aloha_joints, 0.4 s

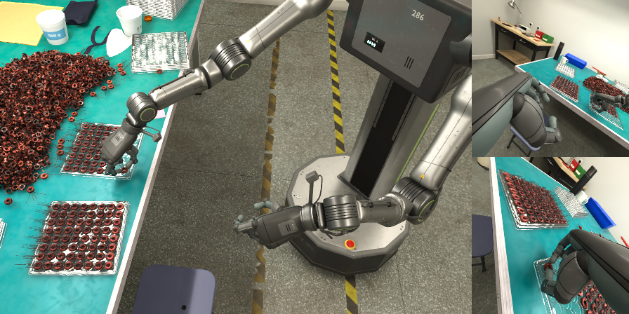R joints 50 20 35 19 -49 -6, 877 -390 778, 0 -7 -100, 100 1 0, 7, tips 21 37 128, 21 71 130, 7 53 77, -12 50 68, -26 49 62. L joints 32 10 93 46 -69 37, 742 80 973, 2 -82 -58, -100 -3 0, 21, tips 20 -29 128, 20 -83 129, 8 -52 88, -12 -48 79, -25 -46 71. Torso joints 752. Camera 1138 494 1875, -42 -49 -77, -78 63 2
[0.561, 0.174, 1.631, 0.799, -1.209, 0.643, 0.18, 0.020, -0.029, 0.128, 0.020, -0.083, 0.129, 0.008, -0.052, 0.088, -0.012, -0.048, 0.079, -0.025, -0.046, 0.071, 0.880, 0.357, 0.615, 0.325, -0.862, -0.099, 0.06, 0.021, 0.037, 0.128, 0.021, 0.071, 0.130, 0.007, 0.053, 0.077, -0.012, 0.050, 0.068, -0.026, 0.049, 0.062, 0.752]

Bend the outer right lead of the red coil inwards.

[0.561, 0.174, 1.631, 0.799, -1.209, 0.643, 0.19, 0.019, -0.029, 0.128, 0.020, -0.083, 0.129, 0.008, -0.052, 0.088, -0.012, -0.048, 0.078, -0.025, -0.046, 0.070, 0.888, 0.350, 0.566, 0.327, -0.818, -0.109, 0.00, 0.021, 0.041, 0.127, 0.022, 0.067, 0.129, 0.007, 0.053, 0.077, -0.012, 0.050, 0.068, -0.025, 0.049, 0.062, 0.752]
